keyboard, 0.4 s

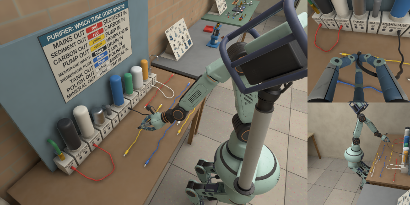R -56 811 681, -75 64 17, 55 46 69, 1, tips 0 -11 147, 7 5 146, -5 4 145. Base. Camera 1766, 0 68 73, 100 0 0

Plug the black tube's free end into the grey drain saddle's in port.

> a37 f22 w31 k13 e20 j17 x1 thumb 0 -9 12 index -3 9 -1 middle -2 11 2
